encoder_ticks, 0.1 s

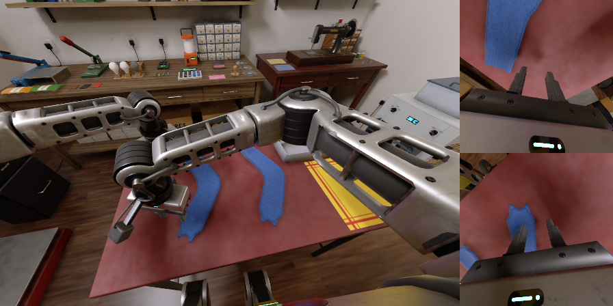R joints 83 -7 -98 96 -98 84 -61, 293 115 57, 1 0 -100, 27 96 0, 40. L joints 83 35 -93 91 -96 83 -83, 476 150 58, 0 0 -100, -64 77 0, 39. Torso joints 383. Base. Camera 119 -10 456, 68 -9 -73, -13 -99 0
2994,1972,936,3145,934,3002,1358,40,2993,2449,987,3088,958,2992,1100,39,383,0,0,2048

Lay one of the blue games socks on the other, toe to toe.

2994,1973,936,3145,934,3002,1358,40,2993,2446,987,3085,957,2993,1100,39,383,0,0,1987
